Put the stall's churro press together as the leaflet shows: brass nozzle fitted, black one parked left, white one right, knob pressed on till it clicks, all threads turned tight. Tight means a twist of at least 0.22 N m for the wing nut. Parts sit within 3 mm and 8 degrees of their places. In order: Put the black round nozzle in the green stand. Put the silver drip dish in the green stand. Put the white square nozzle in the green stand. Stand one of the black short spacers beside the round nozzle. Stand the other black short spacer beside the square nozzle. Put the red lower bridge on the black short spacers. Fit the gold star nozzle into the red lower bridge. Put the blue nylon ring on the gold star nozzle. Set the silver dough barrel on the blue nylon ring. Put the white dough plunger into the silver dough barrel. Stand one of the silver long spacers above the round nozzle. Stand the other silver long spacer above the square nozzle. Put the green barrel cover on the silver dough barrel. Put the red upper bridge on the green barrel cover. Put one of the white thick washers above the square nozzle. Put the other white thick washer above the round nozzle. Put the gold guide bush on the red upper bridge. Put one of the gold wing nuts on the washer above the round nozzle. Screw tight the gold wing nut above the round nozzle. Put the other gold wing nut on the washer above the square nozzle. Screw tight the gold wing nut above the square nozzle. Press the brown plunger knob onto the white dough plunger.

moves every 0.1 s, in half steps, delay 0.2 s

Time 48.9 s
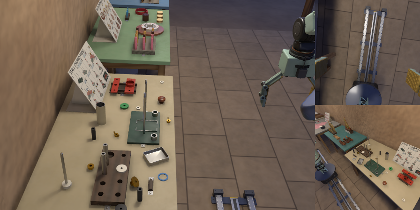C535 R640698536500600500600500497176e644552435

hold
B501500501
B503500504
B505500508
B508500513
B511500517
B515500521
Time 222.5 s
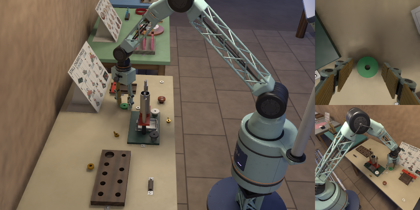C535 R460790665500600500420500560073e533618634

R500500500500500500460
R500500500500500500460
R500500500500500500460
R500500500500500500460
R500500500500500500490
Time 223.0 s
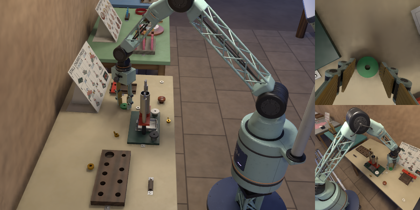C535 R460789665500600500420500560054e533618634

R500498500500500500490
R500488500500500500490
R499472498
R504444493
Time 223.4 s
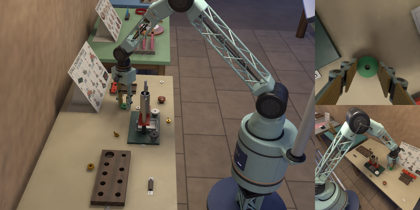C535 R460789665500600500420500560051e533617634

R508422485
R515404475
R519398465
R521398460
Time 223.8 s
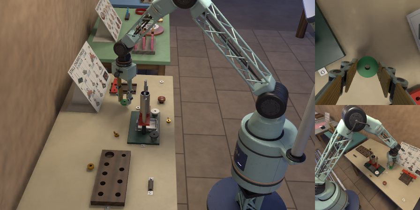C535 R461779664499600500420499560051e539611631

R523400458
R523400458
R525398457
R525400457
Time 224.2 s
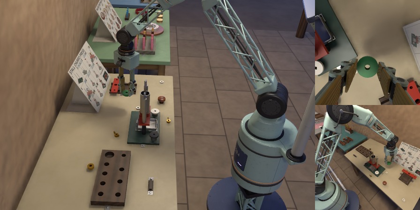C535 R465758656499600501420498560051e551597623

R525400457
R524400455
R526402455
R527404450
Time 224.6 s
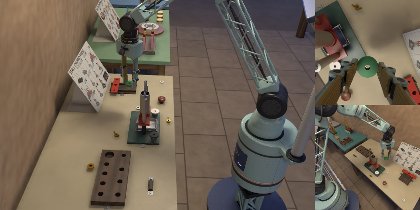C535 R470736647499600501420498560051e564586614

R530408447
R532418440
R536430433
R541444427
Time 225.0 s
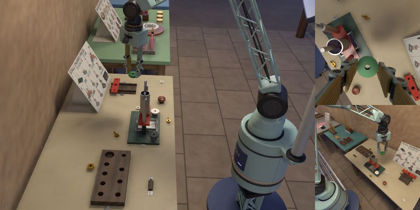C535 R476716637499600501420498560051e578578606

R542456425
R538468432
R529478445
R520488463
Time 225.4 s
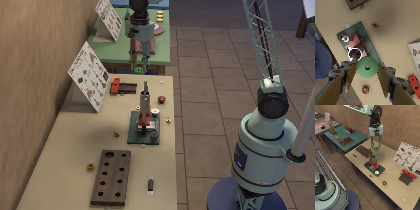C535 R484704622499600501420498560051e591571598

R512492478
hold
hold
hold
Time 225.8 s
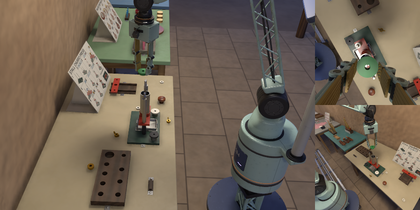C535 R489700614500600501420499560051e597569595

hold
hold
R503508503
R509518508
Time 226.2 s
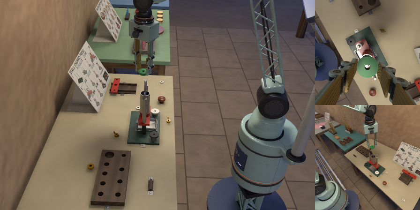C535 R489700613500600500420500560051e596569595

R513532515
R514542519
R508542514
R506534507
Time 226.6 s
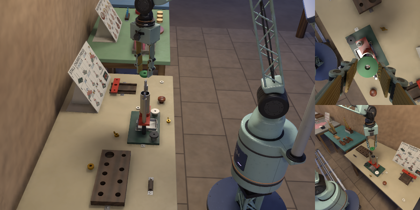C535 R491705615500600500420500560051e596570595

R502524499
R500518500
R500514500
R500510500
